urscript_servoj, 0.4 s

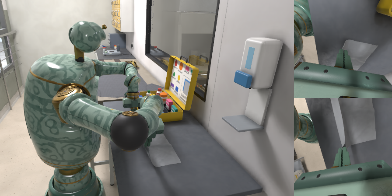R joints 116 59 -112 135 -106 76 -45, 365 -179 134, -2 26 -97, 99 10 1, 2. L joints 89 43 -90 138 103 -91 37, 339 90 105, 3 -26 -96, 100 10 0, 2. Torso joints 275. Base. Camera 223 -944 663, 16 91 -38, 99 -16 3
servoj([2.0208, 1.0358, -1.9515, 2.3519, -1.8497, 1.3280, -0.7868]) # right
rq_move(251) # right
servoj([1.5584, 0.7509, -1.5664, 2.4013, 1.8060, -1.5816, 0.6481]) # left
rq_move(250) # left
set_torso([0.275])
set_base([0.000, 0.000, 0.0000])

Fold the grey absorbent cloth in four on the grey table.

servoj([2.0050, 0.9906, -1.9364, 2.2490, -1.8125, 1.3272, -0.8514]) # right
rq_move(255) # right
servoj([1.5588, 0.7495, -1.5490, 2.3142, 1.8359, -1.5747, 0.5563]) # left
rq_move(254) # left
